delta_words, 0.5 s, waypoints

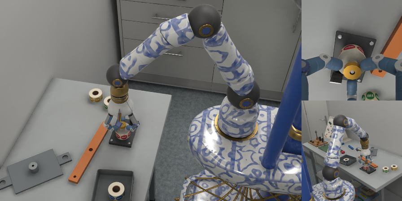R -117 1094 909, 0 100 -1, -86 0 50, 34, tips 0 -25 132, 21 12 132, -22 13 133. Base. Camera 1152, -1 73 69, 100 1 0

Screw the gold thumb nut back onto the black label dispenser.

R left 2 down 2 near 1 cw 4 close 9t500505500i496498500m504497500 B500500500
